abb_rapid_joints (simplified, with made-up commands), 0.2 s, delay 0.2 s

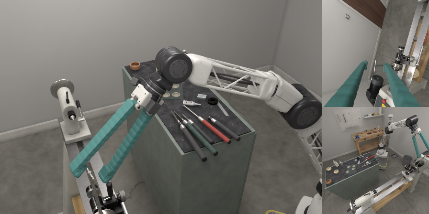R joints -34 29 40 12 69 71, 936 694 497, 44 54 -72, -42 -59 -70, 88. Torso joints 238. Camera 487 1253 1262, 29 -74 -60, -93 -36 -1
MoveAbsJ [-34.2,28.7,40.0,12.3,68.9,70.7], v10, fine, tool0;
g_MoveTo 88.0;
Set_torso [238.3];

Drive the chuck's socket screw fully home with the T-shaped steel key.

MoveAbsJ [-34.3,29.0,39.2,12.0,69.5,33.0], v20, fine, tool0;
